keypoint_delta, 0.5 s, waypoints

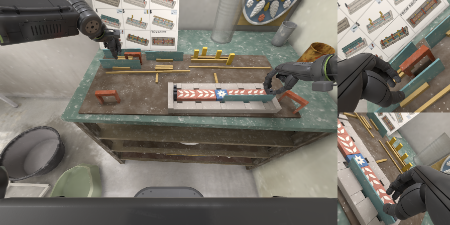R 324 326 308, -2 100 5, -36 -5 93, 15, tips 13 25 104, 20 53 105, 5 53 105, -8 34 55, -18 33 47. L -218 355 530, 0 100 -1, -5 -1 -100, 15, tips 13 -25 105, 20 -53 105, 5 -53 105, -8 -34 56, -18 -33 50. Base. Head 0 56. Camera 1183, 0 83 56, 100 0 0

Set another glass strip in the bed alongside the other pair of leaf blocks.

R537474486518499494490502487t500499500i500500500m500500500r500500500l501500503 L500506506502500498501499507t500501499i500499500m500500500r500500500l500500500 B500500500
